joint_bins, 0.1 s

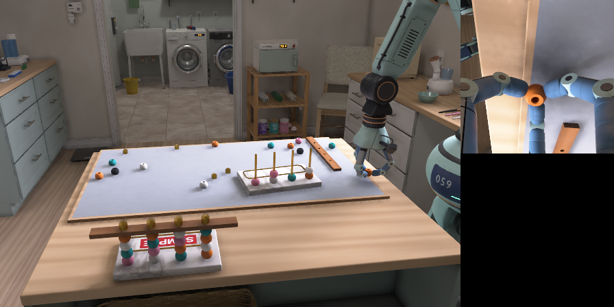R joints 12 23 130 3 22 26, 358 -80 23, 1 0 -100, 76 -65 1, 19, tips 0 -20 132, 14 8 132, -14 8 132. Torso joints 317. Base. Camera 1140 684 516, -39 -84 -38, -91 43 -1

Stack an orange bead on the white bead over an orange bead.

128 119 126 127 139 129 7 128 128 128 128 128 128 128 128 128 128 128 128 128
